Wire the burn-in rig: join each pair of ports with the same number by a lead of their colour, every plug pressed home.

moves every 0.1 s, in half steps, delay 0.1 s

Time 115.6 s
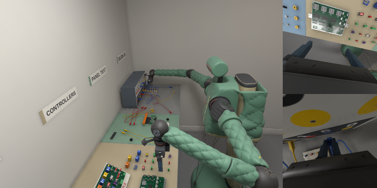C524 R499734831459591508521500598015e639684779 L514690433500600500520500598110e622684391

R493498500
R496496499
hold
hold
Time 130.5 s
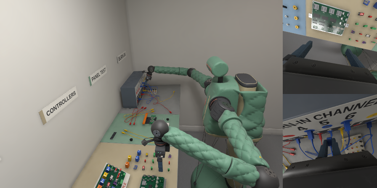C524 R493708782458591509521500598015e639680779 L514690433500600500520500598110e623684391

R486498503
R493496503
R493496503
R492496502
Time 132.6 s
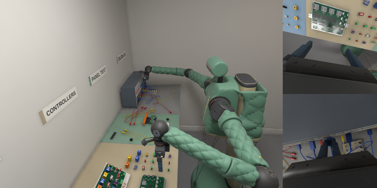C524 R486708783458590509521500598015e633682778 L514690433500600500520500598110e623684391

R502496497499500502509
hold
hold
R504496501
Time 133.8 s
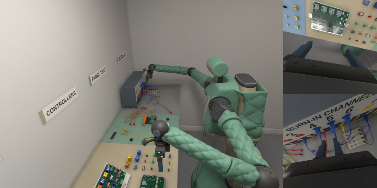C524 R500700770460590518541500591030e644679779 L515690433500600500520500598110e623684391

R534524421500540500500
R522526418500540500500
R511528413498540499500
R502528415498540499500
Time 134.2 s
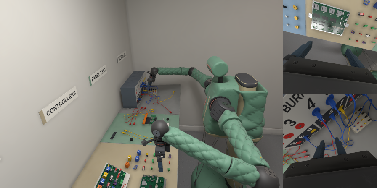C524 R506706753467590529566500575034e640680779 L514690433500600500520500598110e623683391

R498528414498540499500
R498528414500538500500e417516483
R499528412500538500500e417516480
R499526412500540500500e412520477 Le493502500
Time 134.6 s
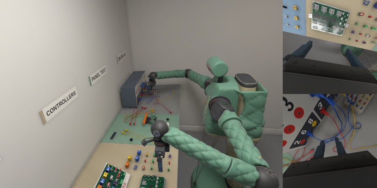C524 R506712735477590537585500553034e624684776 L514690433500600500520500598110e623683391

R495528415498540499500e410526473
R489530416498540499500e403526466
R478526425500538500500e404496464
R466530429500540500500e399468461
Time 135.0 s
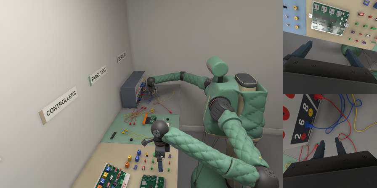C524 R503719717489591541596500527034e606686770 L514690433500600500520500598110e623684391

R449526439500540500500e398450458
R439526447499538502500e400444452 Le490500500
R440536464499534502500e412454452
R447542486499526502500e434476462
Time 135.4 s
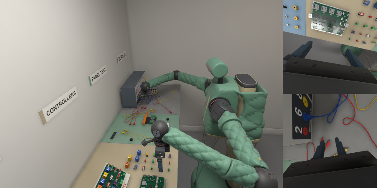C524 R492725704501590543600500498034e586675761 L514690433500600500520500598110e622684391

R462552506497514501500e457504474
R473546518499506502500
R487532520
R494520513500500500500
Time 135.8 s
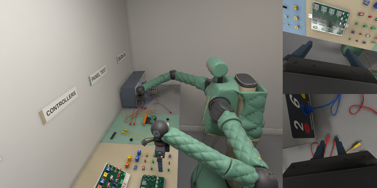C524 R484736705505590542599500488034e582677758 L514690433500600500520500598110e622685391

R498508506
hold
hold
hold
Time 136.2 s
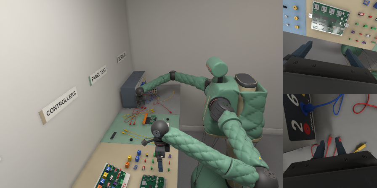C524 R483738706505590542599500488034e582677758 L514690433500600500520500598110e623685391

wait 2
R502498504
R502500504
R502500504
hold
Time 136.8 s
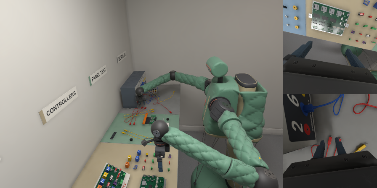C524 R483738706505590542599500488034e582677758 L514690433500600500520500598110e622685391

hold
hold
R501508503500504500500
R497520505500508500500
R497530505500508500500
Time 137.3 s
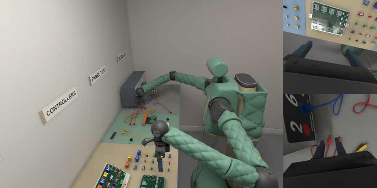C524 R482740707507590542599500485034e581679758 L514690433500600500520500598110e622685391

R498532503500506500500
R499530502499504502500
R502524501499502502500
R504518501
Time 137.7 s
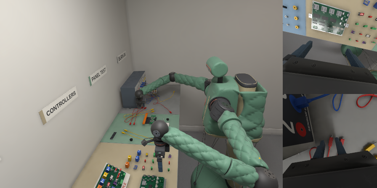C524 R482747707508591542598500482034e581682757 L514690433500600500520500598110e622685391

R503512499
R502506501
R502502501
R502500501e490496493
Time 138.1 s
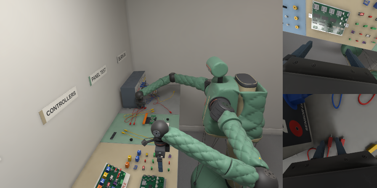C524 R482749707508591542598500482034e580683757 L514690433500600500520500598110e623685391

R502498501500500500466
hold
hold
hold
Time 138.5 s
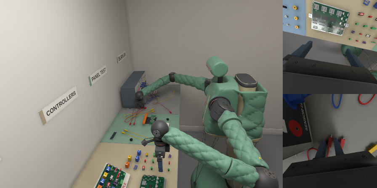C524 R482749707508591542598500482012e580682757 L514690433500600500520500598110e623684391

hold
hold
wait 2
R502482501
R502462501
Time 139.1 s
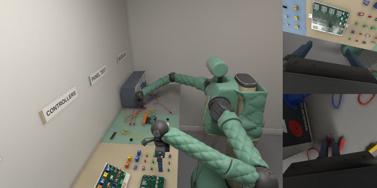C524 R482748707508591542598500482012e580682757 L514690433500600500520500598110e623684391

R501434496500498500500
R497416491503496499500
R491404484504494501500e475440483 Le490494500
R486400478506492499500e471418478
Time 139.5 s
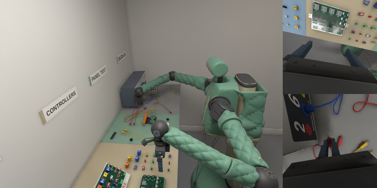C524 R481732705507590543599500485012e579674756 L514690433500600500520500598110e623684391

R483396472506490499500e466392468
R482398469506488499500e468384462
R479392467506486499500e470382455
R479396467506486499500e472394452
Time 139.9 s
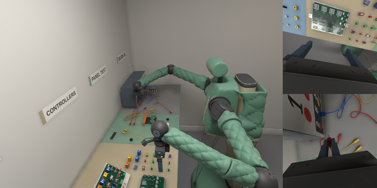C524 R476711698503588548600500493012e574650750 L514690433500600500520500598110e623685391

R477396465507486500500e474396446
R479396464509486501500e476406445
R479392464509486501500e482402442
R479392467507486500500e483414443
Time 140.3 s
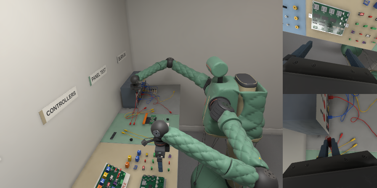C524 R471689691498585553600500504012e571628740 L514690433500600500520500598110e623684391

R484390474507484500500e490438457
R486390481507484500500e497434457
R489386488508484503500e507420454
R494386494508484503500e512430460
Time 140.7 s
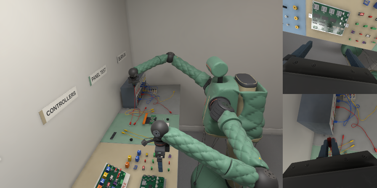C524 R467666686492582557599500515012e573612732 L514690433500600500520500598110e623684391

R499384502508482503500e515450474
R500384510509482501500e515460481
R502386518508482503500e518464488
R504388522508484503500e521466490
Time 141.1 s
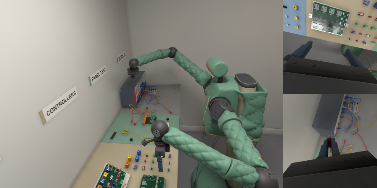C524 R467643687483578560596500528012e579602729 L514690433500600500520500598110e622684391

R507386522508482503500e524466490
R508388520508482503500e522468488
R507386522508482503500e521470490
R507388522508484503500e518470488
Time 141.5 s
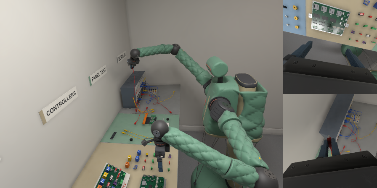C524 R467619691473575561592500540012e587595729 L514690433500600500520500598110e622684391

R505386521508484506500e517470485
R505386518508482506500e514472483
R503386514507482504500e509474480
R500386510507482504500e505472475
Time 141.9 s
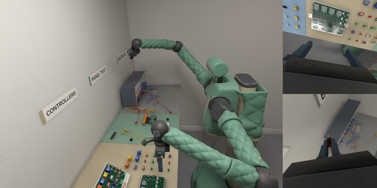C524 R468596695464570561586500551012e592588727 L514690433500600500520500598110e622684391

R500384507507482504500e503472471
R499384504507484504500e500472468
R498392503504484505500e495474465
R497398501504484505500e493476464
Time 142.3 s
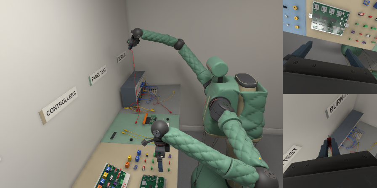C524 R467572695454567559579500562012e595582722 L514690433500600500520500598110e622684391

R498418499505488503500e491482467
R500434500505490503500
R500452500
R502472504501496503500
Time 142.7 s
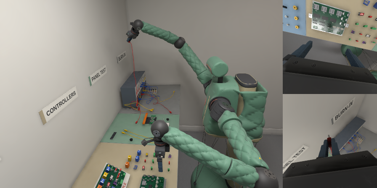C524 R466557695449565557574500567012e595578717 L514690433500600500520500598110e622684391

R503486502
hold
hold
hold
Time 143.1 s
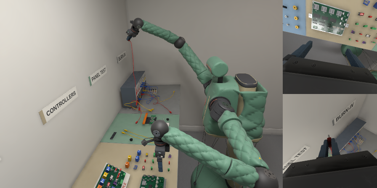C524 R466556695448564556573500568012e595578717 L514690433500600500520500598110e622684391

hold
R503498502
hold
hold
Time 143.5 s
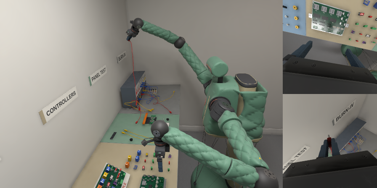C524 R466556694448564556573500568012e595578717 L514690433500600500520500598110e622684391

hold
hold
hold
hold
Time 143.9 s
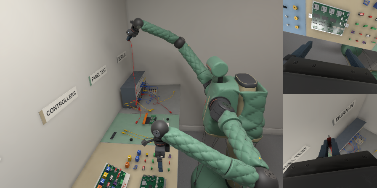C524 R466556695448564556573500568012e595578717 L514690433500600500520500598110e622684391

hold
hold
hold
hold
